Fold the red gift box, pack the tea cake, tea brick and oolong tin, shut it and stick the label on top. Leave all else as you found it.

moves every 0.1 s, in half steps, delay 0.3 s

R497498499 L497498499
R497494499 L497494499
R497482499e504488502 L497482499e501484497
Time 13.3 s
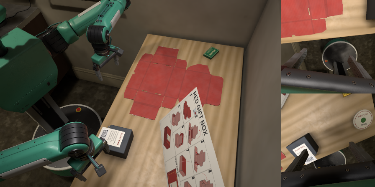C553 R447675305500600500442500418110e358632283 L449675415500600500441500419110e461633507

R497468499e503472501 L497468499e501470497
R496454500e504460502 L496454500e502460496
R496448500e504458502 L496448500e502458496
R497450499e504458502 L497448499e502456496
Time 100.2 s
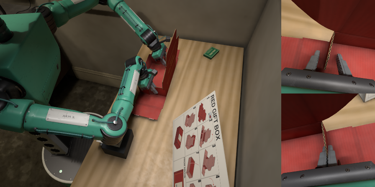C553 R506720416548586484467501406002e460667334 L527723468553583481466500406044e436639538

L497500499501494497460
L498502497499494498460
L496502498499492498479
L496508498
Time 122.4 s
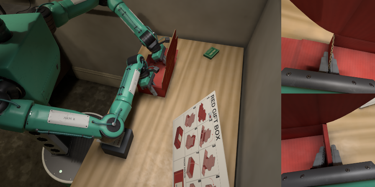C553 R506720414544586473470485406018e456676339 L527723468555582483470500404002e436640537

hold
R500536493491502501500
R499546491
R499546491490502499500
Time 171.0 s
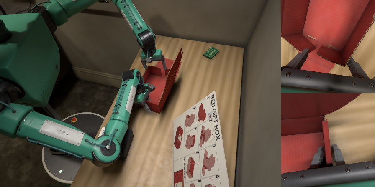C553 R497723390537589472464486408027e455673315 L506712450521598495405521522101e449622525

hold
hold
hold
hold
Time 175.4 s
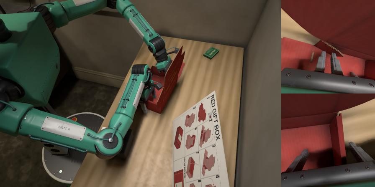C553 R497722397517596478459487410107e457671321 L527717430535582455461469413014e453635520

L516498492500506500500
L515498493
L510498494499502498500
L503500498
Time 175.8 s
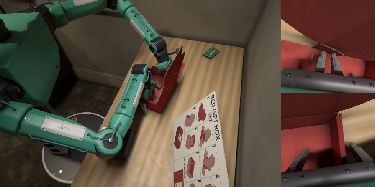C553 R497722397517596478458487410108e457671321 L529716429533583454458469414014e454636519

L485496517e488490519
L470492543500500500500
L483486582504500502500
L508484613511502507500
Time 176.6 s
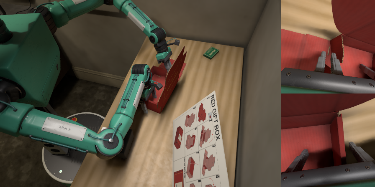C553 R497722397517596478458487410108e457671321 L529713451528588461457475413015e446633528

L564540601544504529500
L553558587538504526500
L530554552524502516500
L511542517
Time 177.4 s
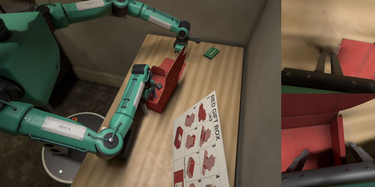C553 R497722397517596478458487410108e457670321 L547726483500600499456500410014e462639504

L502502492500502500500
L505500485500504500500
L501500483
L495498484
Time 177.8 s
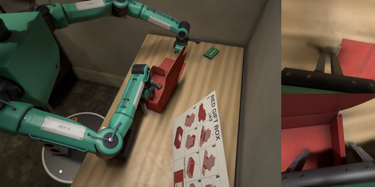C553 R497722397517596478458487410108e457670321 L547727483500600500455500411015e462639504

L494490487
L494480487
L493472485
L491470482
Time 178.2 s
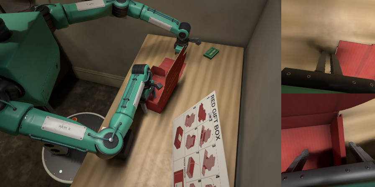C553 R497722397517596478458487410108e457670321 L547726481501600501454501411013e462639504

L489468479
L486466474497502502500
L483468466485502502500
L480474461473500503500e489498524
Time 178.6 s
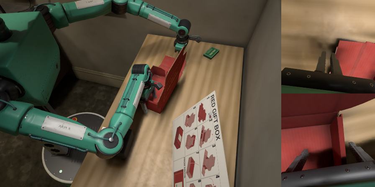C553 R497722397517596478458487410108e457670321 L547719480501600501455501411013e461635506

L481488462461500501500e484514531
L483504466452500502500e480534532
L487512473448496504500e475546528
L489508479448492504500e477550524
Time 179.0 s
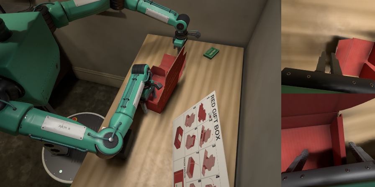C553 R497722397517596478458487410108e457671321 L544712475502599485455487412014e458633512

L489512479451492500500e476552522
L489520479454490498500
L488528481465488496500
L487534480476490496500
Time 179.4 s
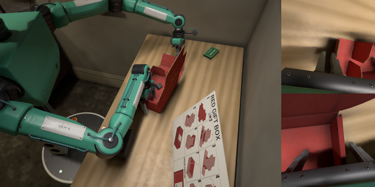C553 R497722397517596478458487410108e457670321 L541715469502587450459455421014e453642518

L488528481486496497500
hold
L498502494500500500500
hold
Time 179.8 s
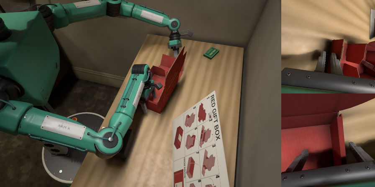C553 R497722397517596478458487410108e457670321 L540721467508575434463441428014e448651522

L500502496
hold
hold
L494482483502496492500
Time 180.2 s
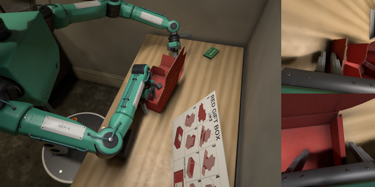C553 R497722397517596478458487410108e457670321 L540721467509575434463441428014e448651522

L485462469502492485500
L480446461500490481500e474466545
L477448456499492484514
L475454452499496491500
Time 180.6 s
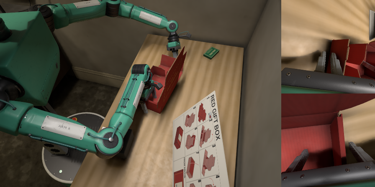C553 R497722397517596478458487410108e457670321 L538717464515575435462444427014e445649527

L472466452501498497539
L474482455
L476496458501502502531
L475508457499502503500
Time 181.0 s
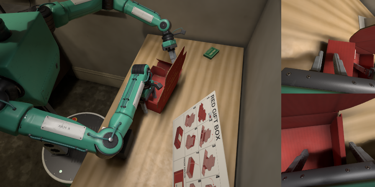C553 R497722397517596478458487410108e457670321 L533707454524573436461447425049e441643533

L477512456497500502500
L485510472
hold
hold
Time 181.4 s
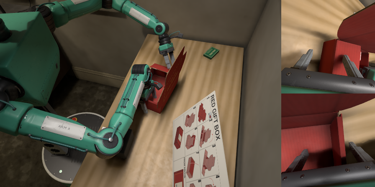C553 R497722397517596478458487410108e457670321 L528708445523572435461446425080e441642532

hold
L491498482502502499484e511492491
L484494467506502498475e514484489
L484498463513502494500e518474487
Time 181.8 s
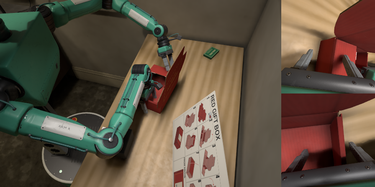C553 R497722397517596478458487410108e457670321 L528708444523572435462445426080e441643532

L487508473520502490500
L493514481528500485500
L496518490532500482496
L498518494533500481500
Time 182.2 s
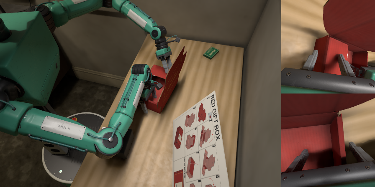C553 R497722397517596478458487410108e457670321 L524708438525576441458453422055e444637530

L498520497534500483497
L501520497534500483500
L502522499533500484490
L504526507523500488490e520494476
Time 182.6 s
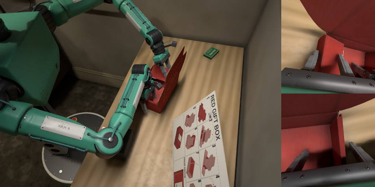C553 R497722397517596478458487410108e457670321 L524711437536584461454480414049e449629525

L505538508513500494490
L509540514506500498490
L506540513501500502470
L506528513
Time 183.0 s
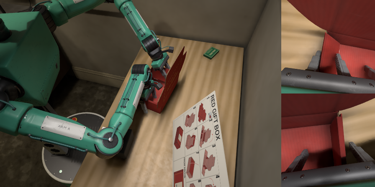C553 R497722397517596478458487410108e457670321 L525716439545586476453500412031e453627521

hold
hold
hold
hold
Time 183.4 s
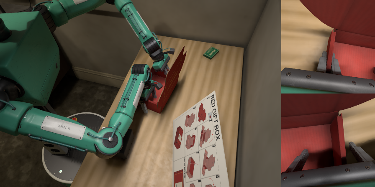C553 R497722397517596478458487410108e457670321 L526719441545586476453500412009e453629521

hold
hold
hold
hold
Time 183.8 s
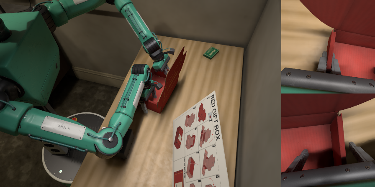C553 R497722397517596478458487410108e457670321 L526719441545586476453500412008e453629521

hold
L496516498501498502510
hold
hold
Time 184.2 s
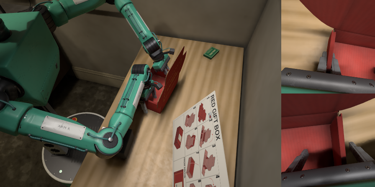C553 R497722397517596478458487410108e457670321 L526719441545586476453500412009e453629521

hold
L504498502503500498503
L506498506512500493500
L506498510517500489504
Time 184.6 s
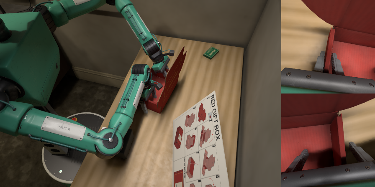C553 R497722397517596478458487410108e457671321 L526721440544587477453500412019e453630520

L507496512520500490500
L506498510518498491500
L505498508510498494500
hold
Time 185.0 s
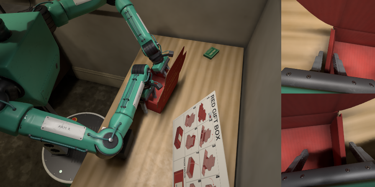C553 R497722397517596478458487410109e457671321 L527721442549586486453512413027e454630518

hold
L504498507502500499497
L503498505502500499497
L503498505500498500497
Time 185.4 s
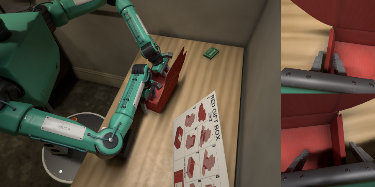C553 R497722397517596478458487410108e457671321 L527721442551585489454517413027e455630518

hold
L504498507502498499497
L503498505502500499500
L503498505502500499497
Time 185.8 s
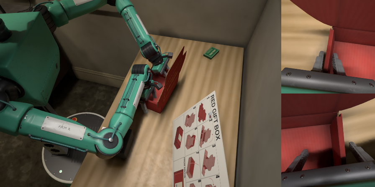C553 R497722397517596478458487410109e457671321 L527721442551585489454517413021e455630518

hold
L504496507502498499497
hold
L503502505502500499497
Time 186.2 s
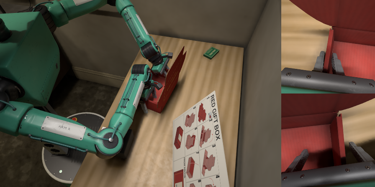C553 R497722397517596479458487410109e457671321 L527721442551585489453517413019e455630518

L503510505502500499497
L503520505502498499497
L504530507502498499497e507512489
L503534508e507512489
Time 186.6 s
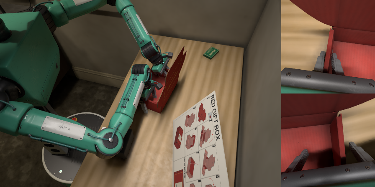C553 R497722397517596478458487410109e457670322 L527721442551585489453517413018e455630518

L503532508e505516492
Le503522493
hold
hold
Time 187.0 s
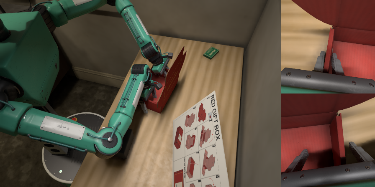C553 R497722397518596478458487410109e457671322 L527722442551585488453516413019e455630517

hold
L504538507505498497500
L504544507
L504544507
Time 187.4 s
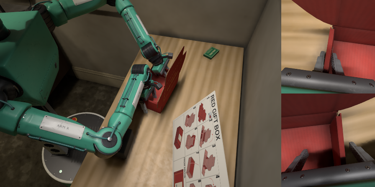C553 R497722397517596478458487410109e457670322 L527722442550586489453516413019e455630517

L504540507504500495510
hold
hold
hold
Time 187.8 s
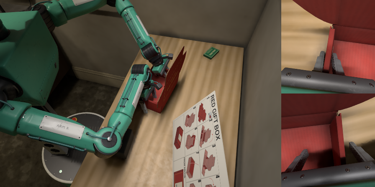C553 R497722397517596478458487410109e457670322 L527723442550586490453517413029e456630516

L504534502
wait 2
R498508494490506506500 L504528502
R502492492489512505476 L504522502
R505488478485508488500 L504516502
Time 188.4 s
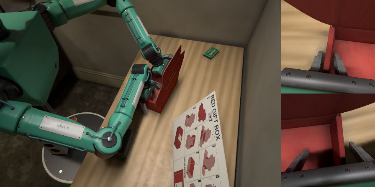C553 R497722397517596478458487410109e457670322 L527723443550586492453519414030e456630516

R504492465482498471460 L503512501
R499492461480494465475 L503512501
R499492465482494464480
R499498479488496477500
